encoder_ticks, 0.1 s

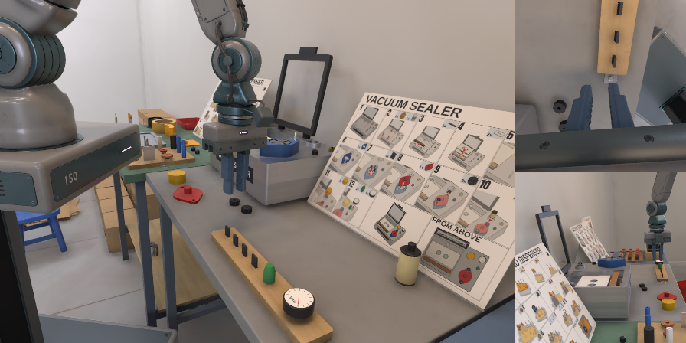R joints -6 31 -7 127 9 24 37, 454 -2 107, -1 -1 -100, -71 -70 1, 18. Torso joints 499. Camera 560 -583 337, -10 94 -32, 99 12 3
1978,2397,1965,3490,2146,2316,2473,18,499

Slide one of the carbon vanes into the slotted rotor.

2012,2448,1967,3502,2183,2249,2487,18,499
